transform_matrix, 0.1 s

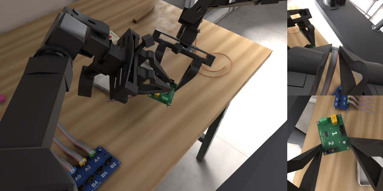R 412 -9 110, -11 58 -81, 83 50 25, 54. L 354 61 191, -50 -62 -61, -76 65 -3, 16. Camera 136 309 530, 49 -44 -75, -64 -77 3
right matrix: -0.549 0.828 -0.113 0.412 0.640 0.504 0.580 -0.009 0.537 0.246 -0.807 0.110; gripper: 0.054
left matrix: -0.414 -0.762 -0.499 0.354 -0.450 0.647 -0.616 0.061 0.792 -0.031 -0.610 0.191; gripper: 0.016

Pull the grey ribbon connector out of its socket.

right matrix: -0.440 0.895 -0.066 0.431 0.711 0.392 0.584 -0.012 0.549 0.211 -0.809 0.110; gripper: 0.044
left matrix: -0.439 -0.758 -0.482 0.365 -0.483 0.651 -0.586 0.067 0.758 -0.025 -0.652 0.179; gripper: 0.006
